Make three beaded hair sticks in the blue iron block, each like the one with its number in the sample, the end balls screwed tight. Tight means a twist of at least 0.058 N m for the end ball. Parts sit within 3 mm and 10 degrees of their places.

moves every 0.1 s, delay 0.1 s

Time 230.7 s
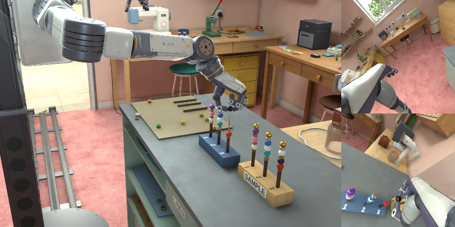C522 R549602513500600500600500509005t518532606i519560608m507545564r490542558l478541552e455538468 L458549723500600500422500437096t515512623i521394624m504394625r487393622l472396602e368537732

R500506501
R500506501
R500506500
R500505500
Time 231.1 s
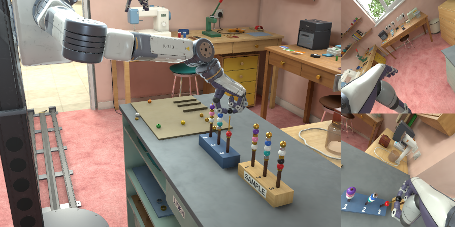C522 R549604513500600500600500509005t518532606i519560608m507545564r490542558l478541552e455539468 L458549723500600500422500437096t515512623i521394624m504394625r487393622l472396602e368537732

R500505500
R500504500
R500503500
R500503500
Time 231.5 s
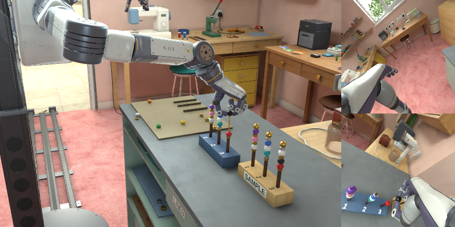C522 R549605513500600500600500509005t518532606i519560608m507545564r490542558l478541552e456539468 L458549723500600500422500437096t515512623i521394624m504394625r487393622l472396602e368537732

R500504500
R500506500
R500506500
R500506500
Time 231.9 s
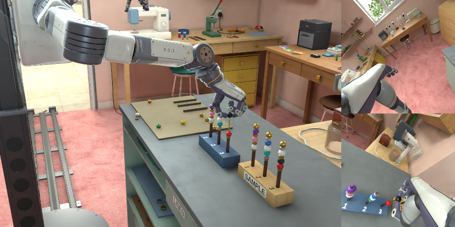C522 R549607513500600500600500509005t518532606i519560608m507545564r490542558l478541552e456540468 L458549723500600500422500437096t515512623i521394624m504394625r487393622l472396602e368537732

R500506500
R500506500
R500506501
R500506500
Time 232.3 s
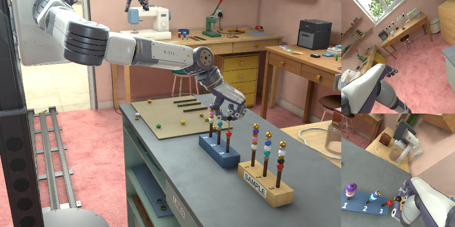C522 R549610513500600500600500509005t518532606i519560608m507545564r490542558l478541552e456540468 L458549723500600500422500437096t515512623i521394624m504394625r487393622l472396602e368537732

R500507500
R500507500
R500506500t501502498
R500506500
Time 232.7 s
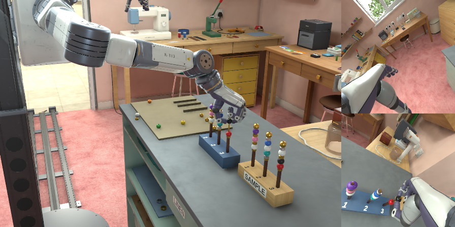C522 R549612514500600500600500509005t518532606i519560608m507545564r490542558l478541552e457541469 L458549723500600500422500437096t515512623i521394624m504394625r487393622l472396602e368537732

R500506500
R500506500
R500506500
R499507500
